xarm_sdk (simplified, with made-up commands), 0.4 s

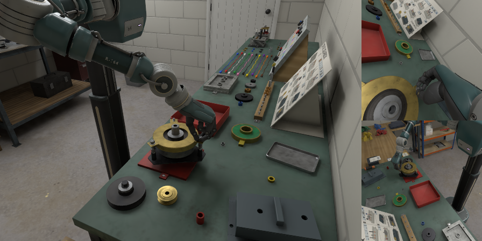R 504 -275 120, 0 0 -100, 83 56 0, 4, tips 15 37 124, 24 57 125, 5 54 124, -10 43 56, -22 42 51. Base. Camera 713 -848 534, -37 78 -51, 91 42 -2
arm.set_servo_cartesian([504.2, -274.6, 119.7, -179.9, -0.3, 123.7])
arm.set_gripper_position(31)
arm.move_thumb(15.4, 37.1, 123.9)
arm.move_index(23.9, 56.7, 125.2)
arm.move_middle(5.3, 54.5, 123.8)
arm.move_ring(-10.2, 42.9, 55.6)
arm.move_little(-21.8, 41.9, 50.7)
base.move(0.0, 0.0, 0.0)

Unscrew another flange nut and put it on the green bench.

arm.set_servo_cartesian([504.8, -273.9, 118.9, -180.0, -0.4, 149.8])
arm.set_gripper_position(0)
arm.move_thumb(15.5, 48.5, 119.9)
arm.move_index(21.9, 49.9, 123.0)
arm.move_middle(5.5, 50.5, 122.4)
arm.move_ring(-10.6, 43.5, 55.3)
arm.move_little(-21.5, 41.8, 50.7)
